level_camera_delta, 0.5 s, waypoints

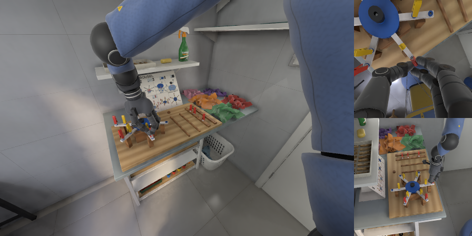R -130 359 413, 14 99 9, 98 -13 -12, 0, tips 0 -10 175, 15 16 179, -15 4 175. Base. Head -10 35. Camera 516, 0 58 82, 100 0 0

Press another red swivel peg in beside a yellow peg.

R502481502500501500514t500491500i500504499m500512502 B500500500 E501500
